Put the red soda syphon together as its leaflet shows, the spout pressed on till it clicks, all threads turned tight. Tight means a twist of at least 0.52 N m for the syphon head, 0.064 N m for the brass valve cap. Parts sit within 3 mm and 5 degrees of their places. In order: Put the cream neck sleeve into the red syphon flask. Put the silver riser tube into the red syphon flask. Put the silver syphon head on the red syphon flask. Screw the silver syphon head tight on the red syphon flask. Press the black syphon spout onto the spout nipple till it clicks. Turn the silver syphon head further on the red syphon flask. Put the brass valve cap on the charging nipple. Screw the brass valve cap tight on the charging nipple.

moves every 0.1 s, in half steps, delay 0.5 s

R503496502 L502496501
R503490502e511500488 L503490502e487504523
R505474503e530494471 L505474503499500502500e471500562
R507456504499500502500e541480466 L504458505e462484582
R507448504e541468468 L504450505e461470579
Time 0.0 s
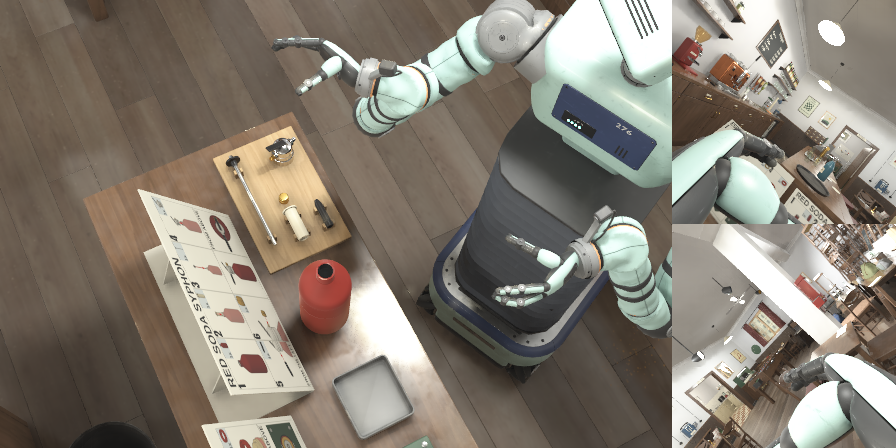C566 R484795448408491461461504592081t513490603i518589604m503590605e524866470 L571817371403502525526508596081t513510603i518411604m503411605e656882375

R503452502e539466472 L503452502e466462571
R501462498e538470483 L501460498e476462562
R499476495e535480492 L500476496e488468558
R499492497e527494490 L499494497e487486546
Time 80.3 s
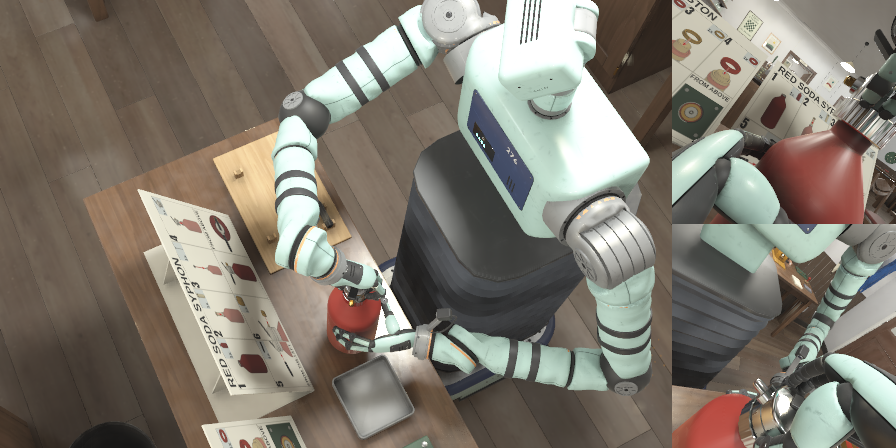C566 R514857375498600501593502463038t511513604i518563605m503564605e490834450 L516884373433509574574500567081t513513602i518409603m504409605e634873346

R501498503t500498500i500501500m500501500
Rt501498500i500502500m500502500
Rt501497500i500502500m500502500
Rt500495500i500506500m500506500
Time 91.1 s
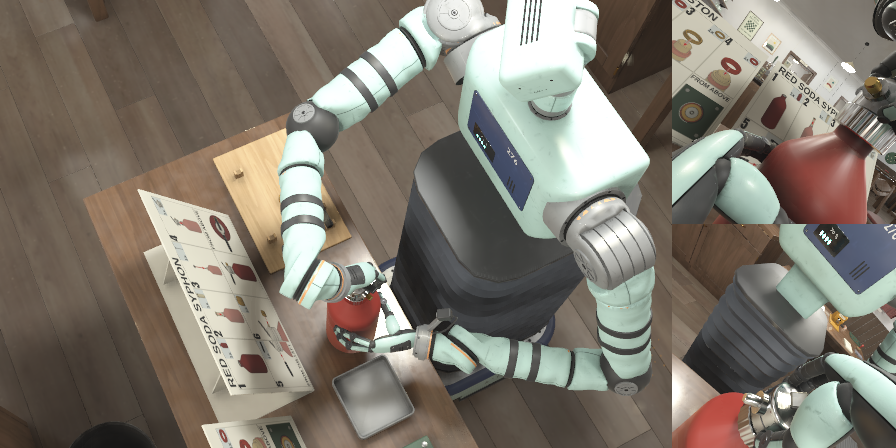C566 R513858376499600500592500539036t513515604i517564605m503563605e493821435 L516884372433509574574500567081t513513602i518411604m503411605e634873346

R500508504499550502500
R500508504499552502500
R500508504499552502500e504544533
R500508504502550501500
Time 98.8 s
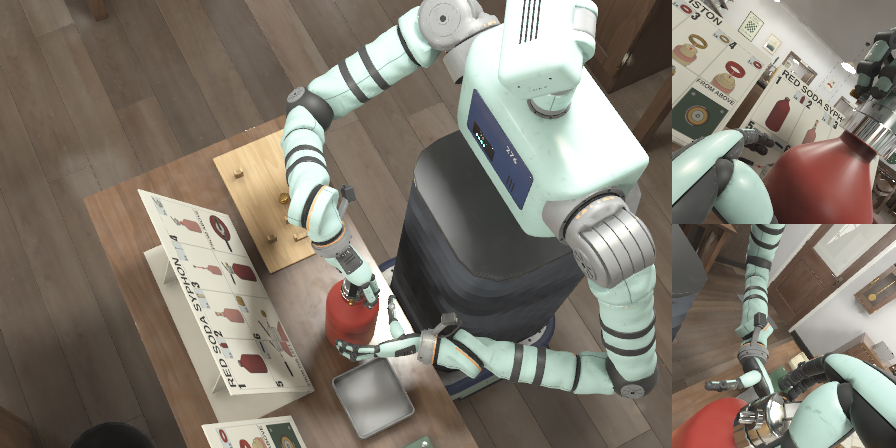C566 R513851376500600499575500434062t513502605i518576605m503576605e490839454 L519884368433509574574500567081t512527593i518395594m504395595e637870341

R520536609482466494500t500504500i500495500m500495500 L494428487496520500500t500491506i500511507m500511508
R512548606482466494500t500503500 L483422493497526498500t500490506i500513508m500511508
R500558599482466494500t500504499i500495499 L477420496498530499500i500512506m500511506
R490568593481464496500t500515497i499490498m500495499 L474420497497534501500t500495503i500508503m500512503
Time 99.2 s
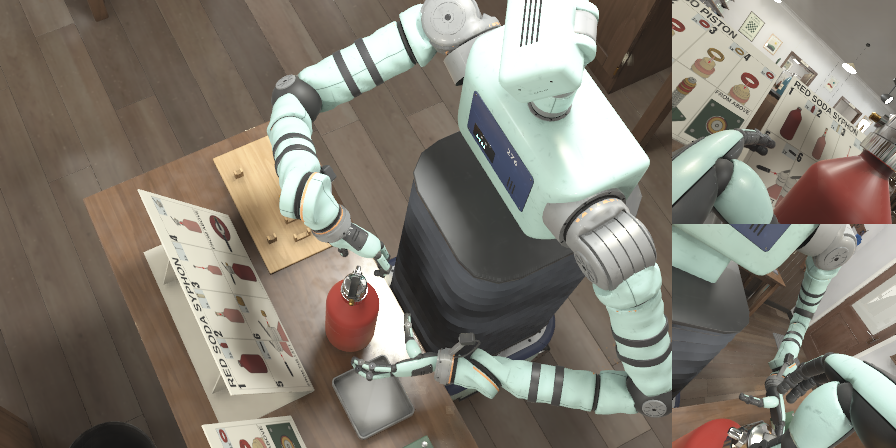C566 R517840388502600493594496466044t513510605i518567606m503567605e485832459 L527881360435509576576500565081t513524595i517398596m504396595e642860331

R481574586482466499500t500503500i500499500m500499500 L471424497496538500500t500495502i500505501m500505501
R470580580481468501500t500497500i500504500m500501500 L466430494496542500500t500494502i500503500m500505500
R462584570481470501500i500505501e521498584 L464448491496546500500t500495502
R456586560483472502500e518494566 L463474492494548499500
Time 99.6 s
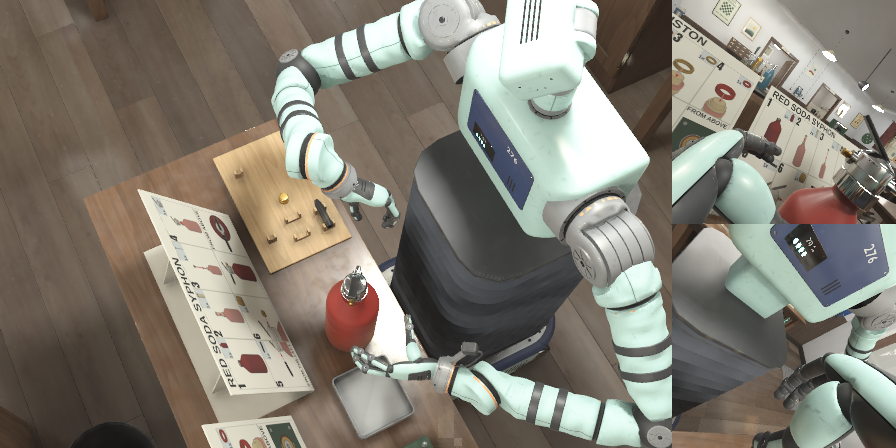C566 R520851410509597480599489493033t513516605i518561605m503562605e487843481 L524865358451512586587501550081t513515601i517411604m504408604e632842312

R451586553482474503500e511488548 L462502494494550499500t500495501i501496499
R446586545483476506500e507488532 L462526494497550498500t500490502i500497499m500502500
R442586540483478506500 L471530497497538498500t500498500i500495498m499500500
R440586537484478504500 L487514502t500498500i500496499m500501500
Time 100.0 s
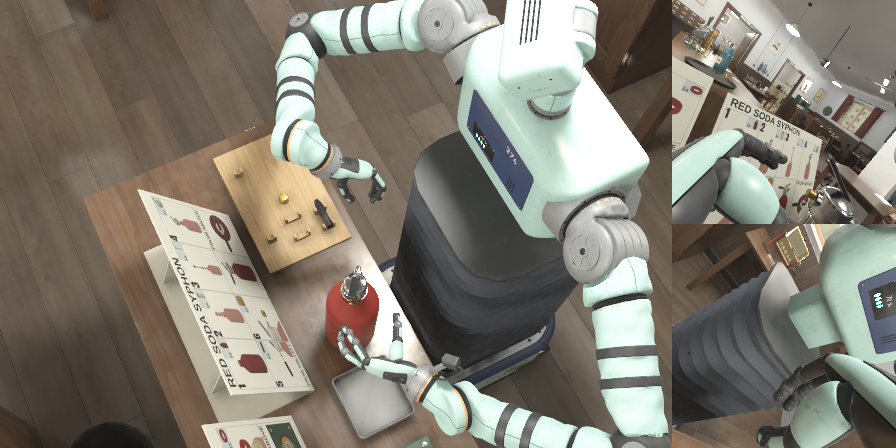C566 R514868426516593468598490519030t513518604i518561605m503561605e491844503 L517851357479514597598502521078t513509604i517420607m504416605e611815299

R456564528488484505500 Lt500492501i500501500m500503500
R483526513494492506500 L505496503500500500500t500502500i501497499m500499500
Lt500504499i500499499
Li500498499
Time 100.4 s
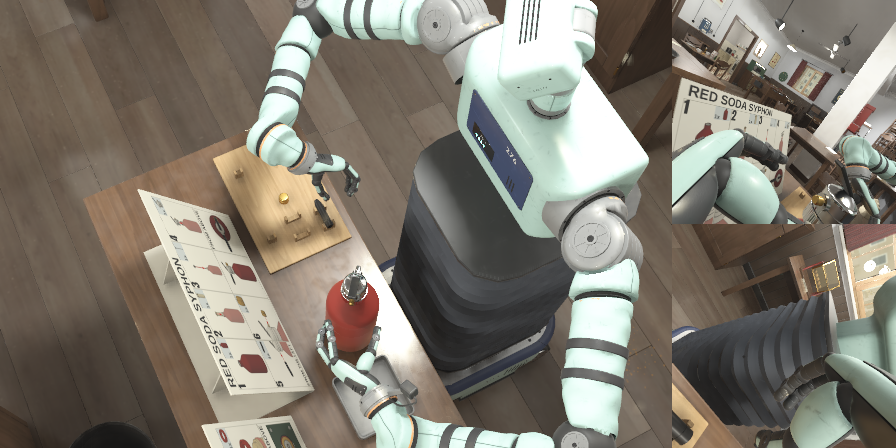C566 R501888436521588458592496538032t513517604i517561605m503562605e494842511 L510856355514517598599500486071t513502605i517419607m504417605e590814301

hold
hold
hold
R502498497
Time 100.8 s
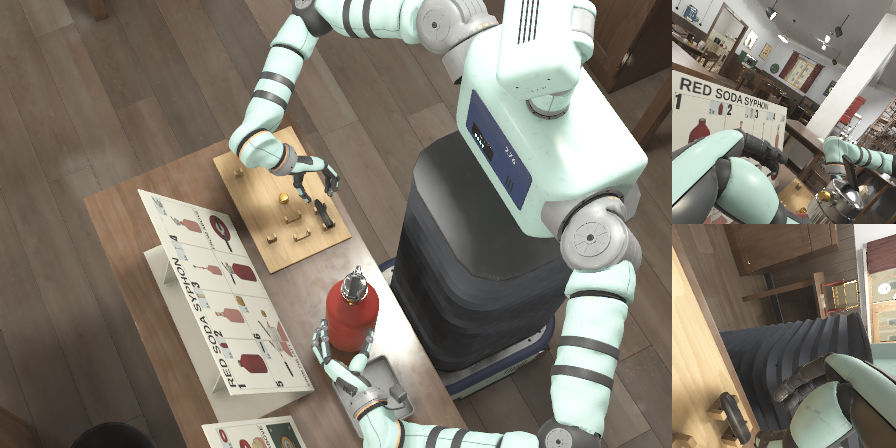C566 R496897440523586455589500546032t513517604i517561605m503562605e493841511 L510856355515517597599500484072t513502605i518417606m503417605e589814301

hold
hold
hold
R505518499 L504494525499502502500i500501500m500501500
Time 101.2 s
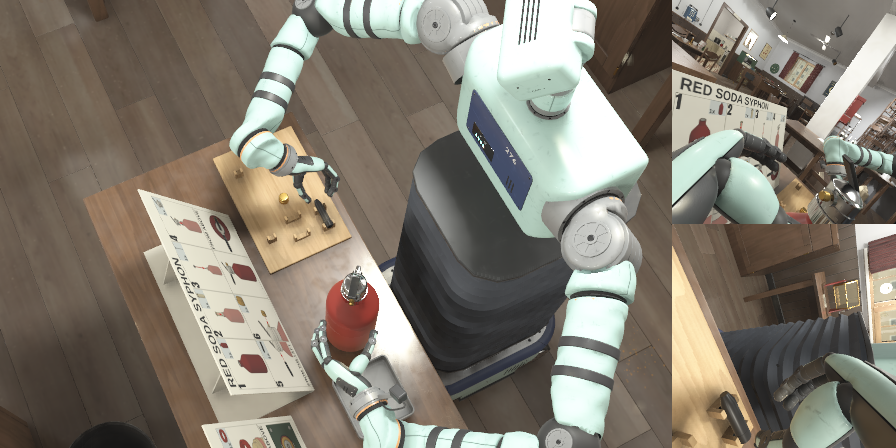C566 R495897440523587455589500546032t513517604i517561605m503562605e493841511 L510856355515517597599500484075t513504604i517417605m503417605e589814301

R509538496 L505490547t500499500i501500500
R510538494500500500500 L508490551498502499500i500501500
R510532494 L507494548
R508528493 L507498541
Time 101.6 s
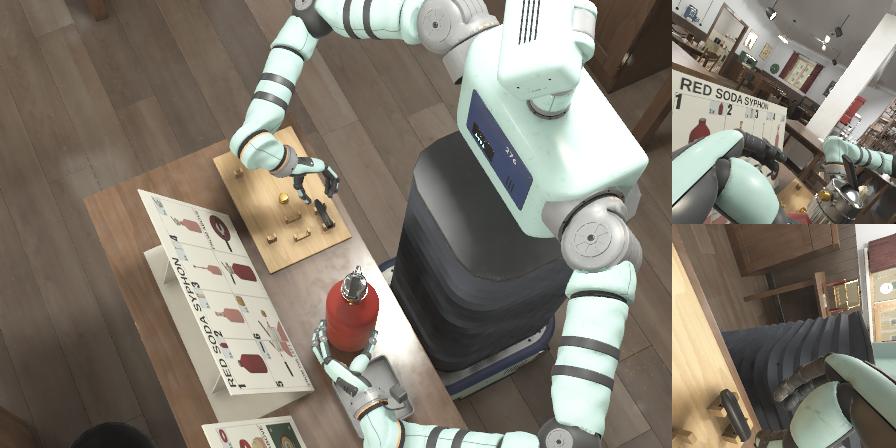C566 R495897439522587455589500546032t513517604i517561605m503562605e493841510 L510856355515517597599500485075t513504604i517417605m503417605e589814301

R507524492 L507502536
R507520492 L508502535
R507518492500500500500 L507502532
R504510498 L505500519
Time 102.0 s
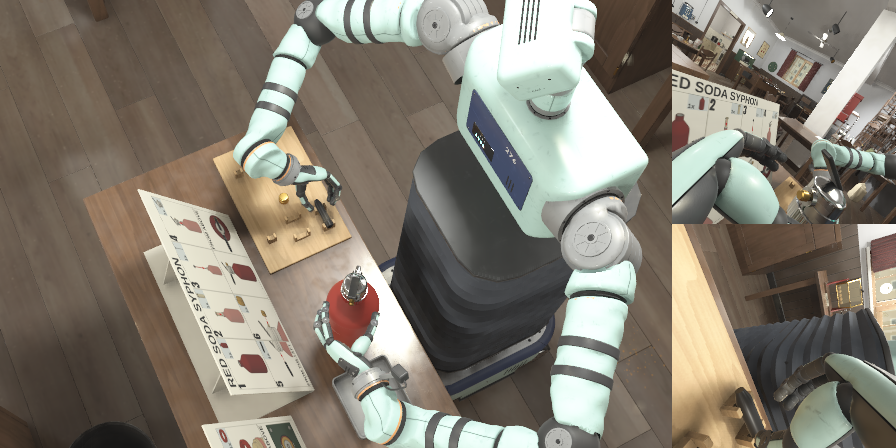C566 R497906438523586455589500546032t513517604i517561605m503562605e494846508 L511855366517518597599500483073t513503604i518418606m503417605e588814302

L503498506
hold
Rt500502500i500497500m500497500 Lt500496500i500502500m500503500
Rt500504500i500495500m500495500 Lt500494500i500504500m500505500
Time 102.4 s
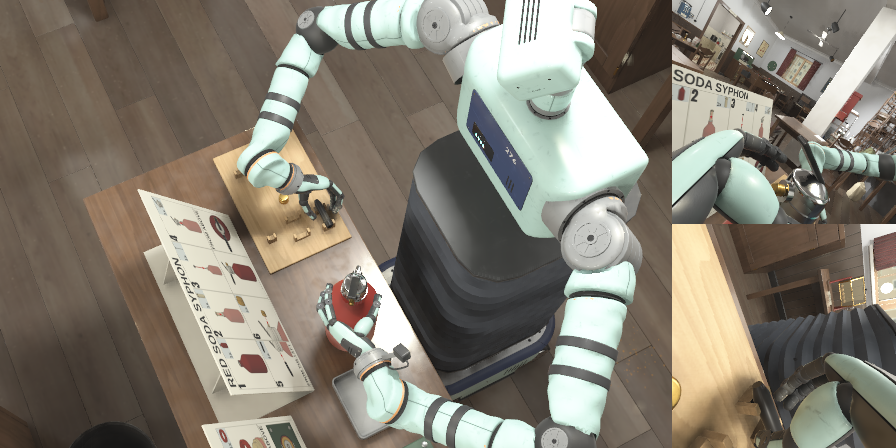C566 R498911436523587456589500546032t513517604i517561605m503562605e495848505 L512856373517518597599500483073t513503604i518418606m503417605e587816302

Ri500495500 Lt500494500i500504500m500505500
Rt500504500i500495500m500495500 Lt500494500i500504500m500505500
Ri500495500m500495500 Lt500494500i500504500m500505500
Rt499503500i500495500m500495500 Lt500494500i500504500m500505500
Rt499503500i500494500m500495500 Lt500495500i500504500m500505500
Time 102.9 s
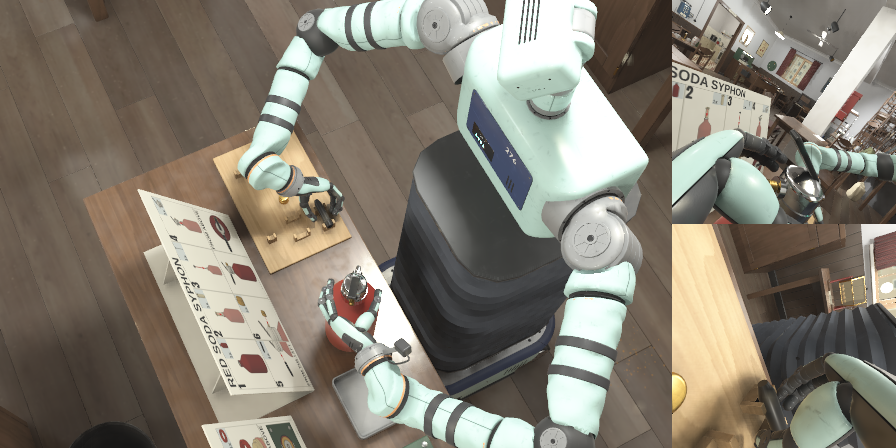C566 R498912436523587456589500546028t513519604i517558605m503559605e495849505 L513856374517518597599500483067t513500604i517420606m503420605e587816302

Rt500503500i500494500m500495500 Lt500495500i500504500m500505500
Rt500503500i500499499m500499500 Lt500496500i500504500m500505500
Rt500504500i500501499m500501500 Lt500496500i500504500m500505500
Rt500503499i500495498m500498499 Lt500496500i500504500m500505500
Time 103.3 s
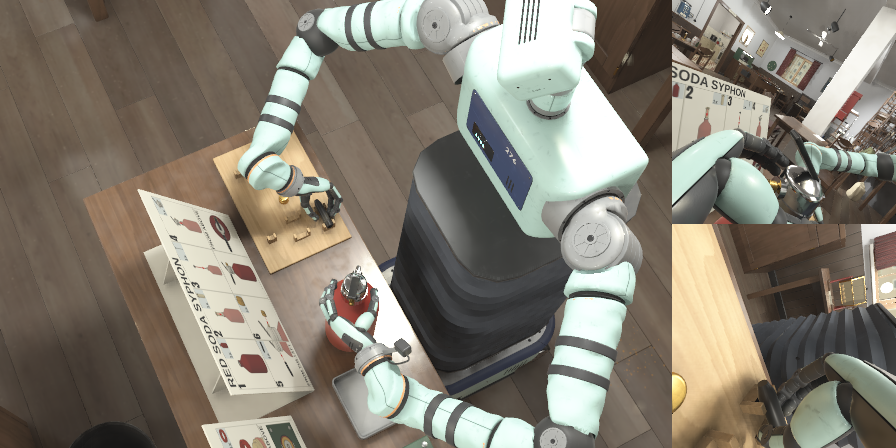C566 R498912436523587456589500546018t513522604i517553606m503553605e495849505 L513856374517518597599500483055t513493604i517425606m503426605e587816302

Rt501506498i500491498m500496498 Lt500496500i500504500m500505500
Rt501507498i500490498 Lt500501500i500505500m500505500
Rt501508498 Li500505500m500499500
Li500506500m500499500
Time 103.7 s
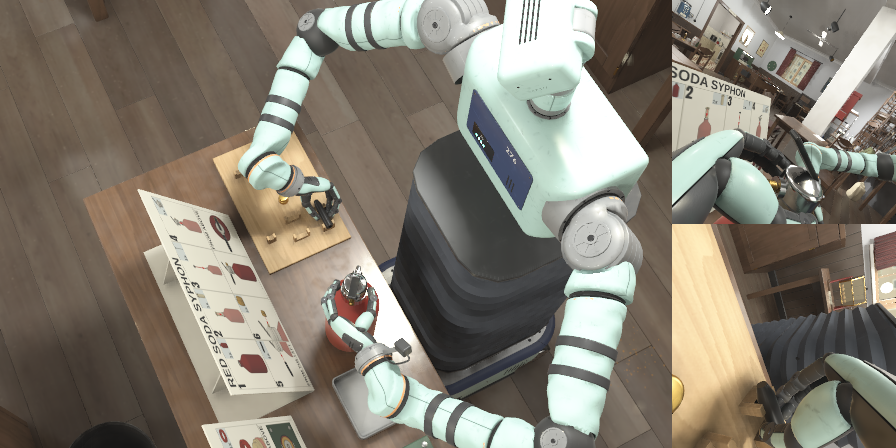C566 R498912436523587455589500546014t513525604i518551605m503551605e495849505 L513856374517518597599500483044t513488604i517430606m504432605e587816302

Lt500499500i500501500m500501500
Lt500494499i500503499m500504499
Lt500490499i500506499m500505499
Lt500490499
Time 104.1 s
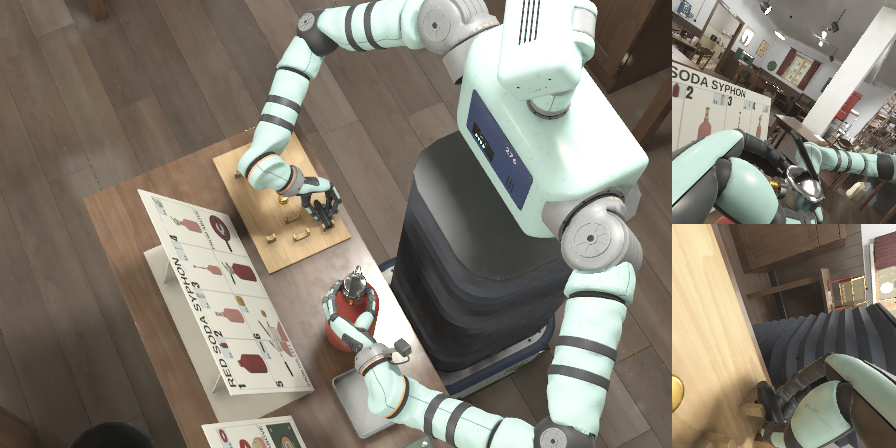C566 R498912436523587456589500546011t513525604i518549606m503550605e495849505 L512856374517518597599500483041t513488604i517436606m503434606e587816302

Li500507499m500505499
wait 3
R502466501
R504434498502502501500
R515418478500510507500e497488512
R525412457501520514500
R534410441501528519500
R539410428499532522500
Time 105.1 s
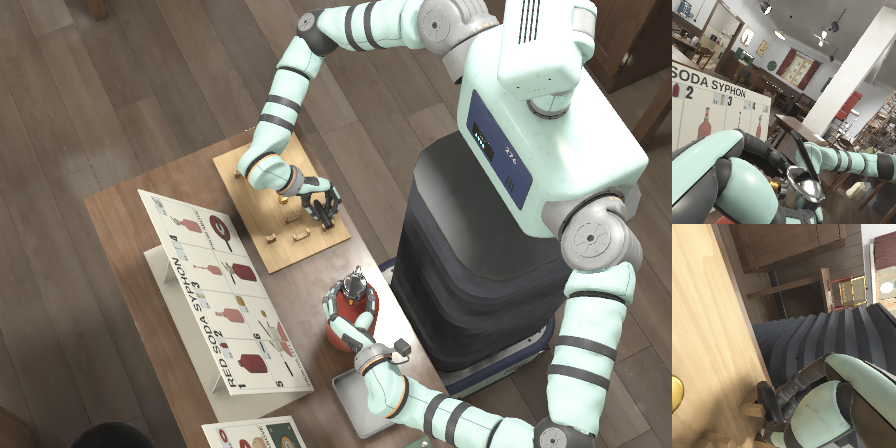C566 R498909436523587455589500546011t513525604i518548606m503550605e495847506 L512856374517518597599500483037t513486604i518437605m503436605e587816302

R542412423498534524500
R544412424496536523500
R544410424494536522500e484508424
R541412425493534524500e481498406
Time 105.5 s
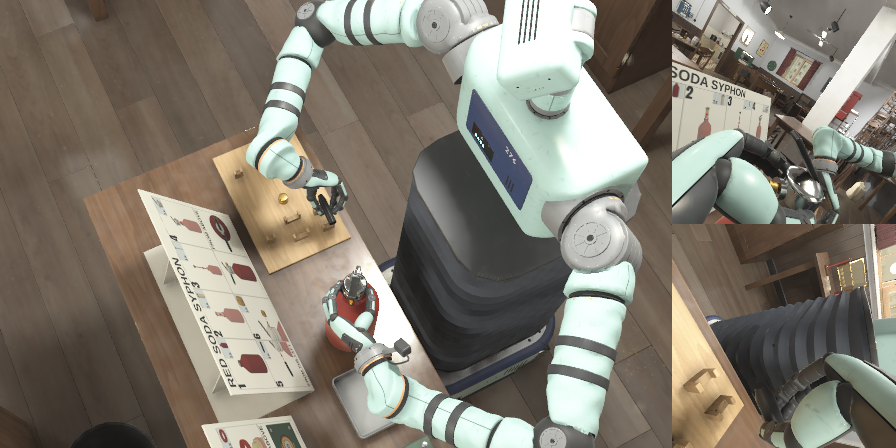C566 R502890427507589454594509533011t513525604i518548606m503549604e494846507 L513856374517518597599500483037t513486604i518437605m503436605e587816302

R541414425490534525500
R540420431490532522500
R526450459493520512500m501498500
R510482487
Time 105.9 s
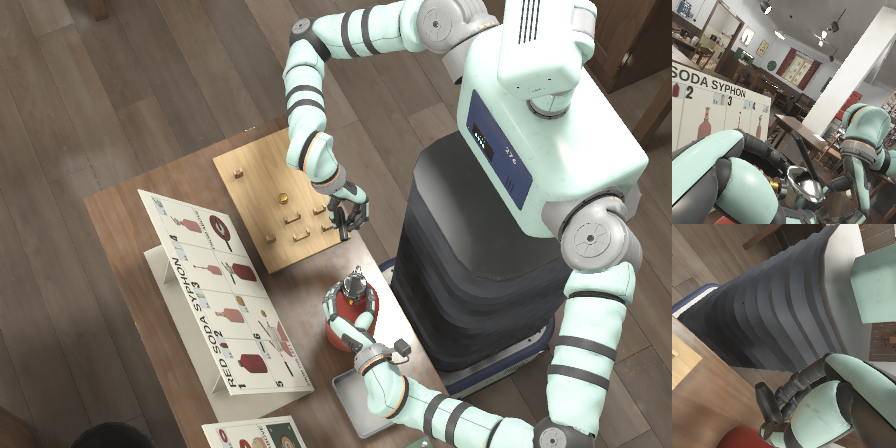C566 R510871410478586455596528507011t513525604i518548606m503549604e491847494 L512856374517518597599500483037t513486604i518437605m503436605e587816302

hold
hold
hold
hold
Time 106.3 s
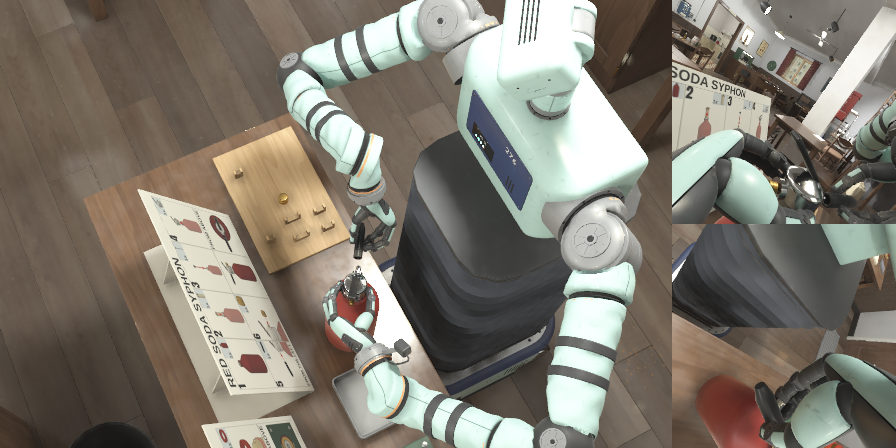C566 R517855396456579458589542484011t513525604i518548606m503550605e487842473 L513856374517518597599500483037t513486604i518437605m503436605e587816302

hold
R502498504
hold
hold
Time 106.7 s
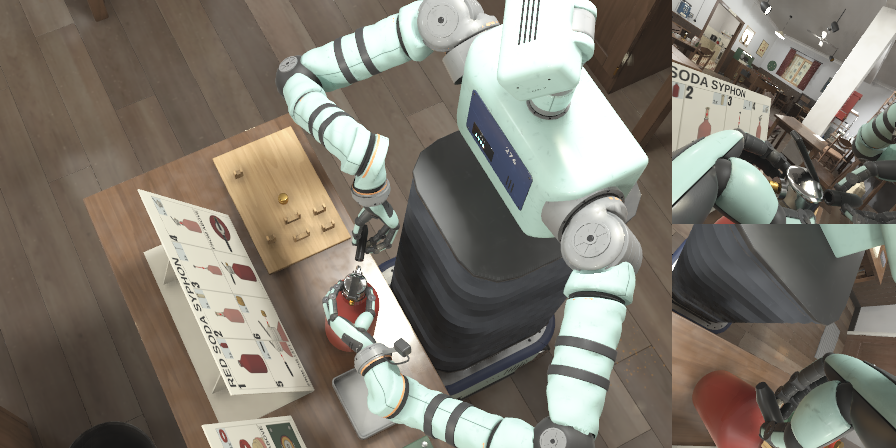C566 R517855396456579457589542484011t513525604i518548606m504550605e487842473 L512856374517518597599500483037t513486604i518437605m503436605e587816302

hold
R501494498504496500500
R501492494510494499500
R501494491510494499500
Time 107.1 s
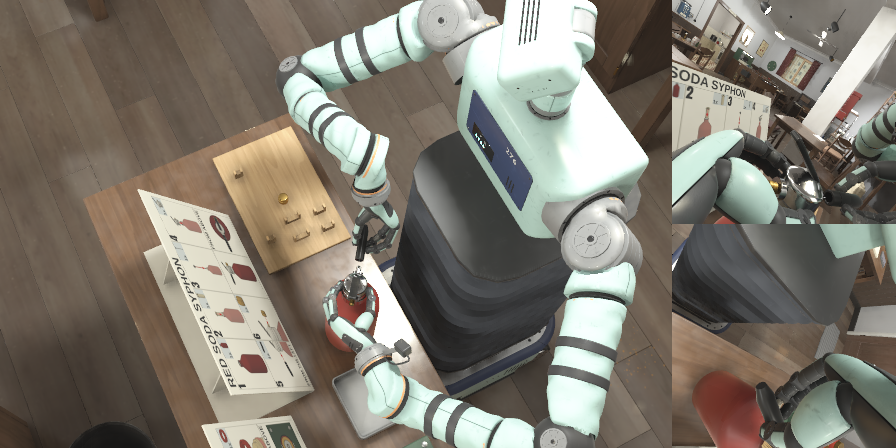C566 R517855396456579457590542484011t513525604i518548606m504550605e487842473 L513856374517518597599500483037t513486604i518437605m503436605e587816302

R502496489507496500500
R500496488
R500498488
R500498488
R499496490t502509497
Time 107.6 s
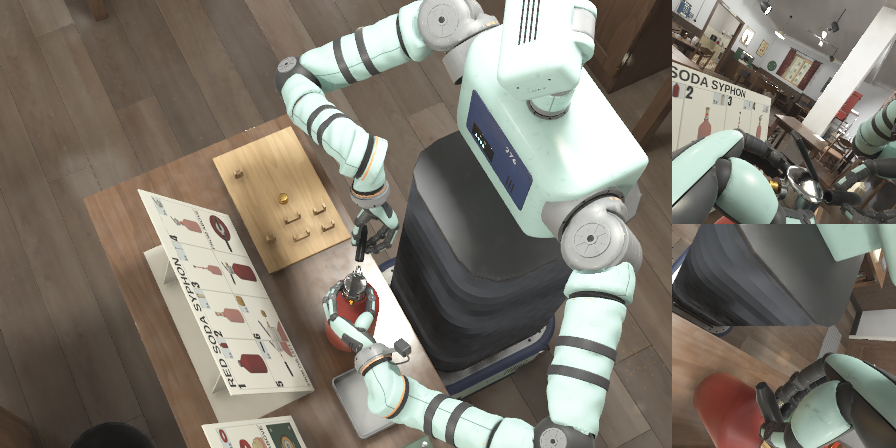C566 R517855395457581460590542489011t513525604i518548606m504550605e486839470 L513856374517518597599500483037t513486604i518437605m503436605e587816302

R500496496
hold
R502498501
hold
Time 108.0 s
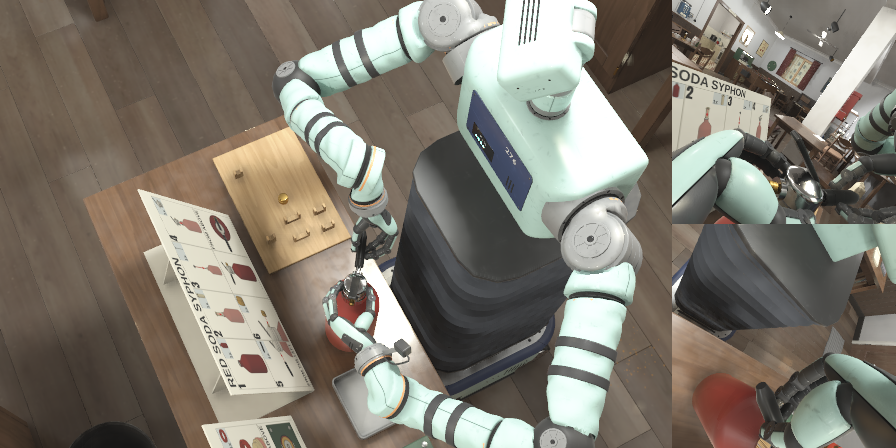C566 R516855392458582461590542491011t513525604i518548606m504550605e486838467 L513856374517518597599500483037t513486604i518437605m503436605e587816302

Rt502512497i499491497m500497499 Lt499488498i500508498m500505499
R501500503492504502500t503521493i498485494m500494498 Lt500479495i499514497m500508498
R503502502484508504500t504527488i498481490m500492496 Lt501471492i499519495m501511497
R503500502486506504500t504527488i498480490m500492496
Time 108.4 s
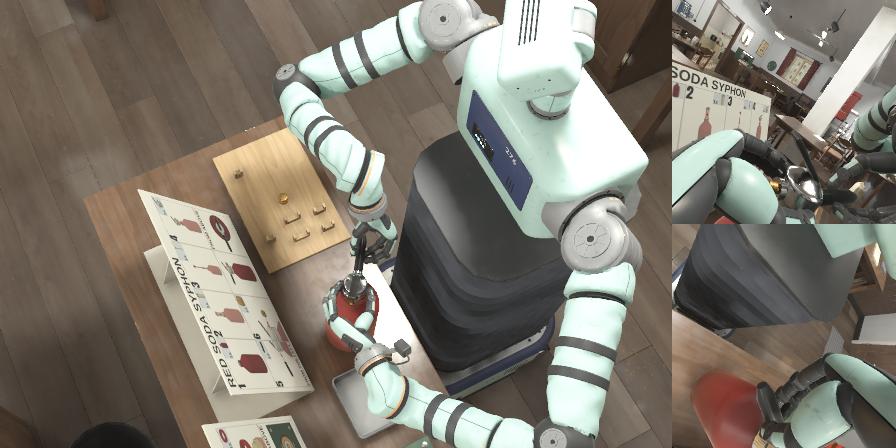C566 R516855391458582461590542491011t513525604i518548606m504550605e486838466 L513856374517518597599500483037t513486604i518437605m503436605e587816302

Rt504528487i499479490m500491496 Lt501471491i500521494m500513496
Lm500513497
hold
R501498503
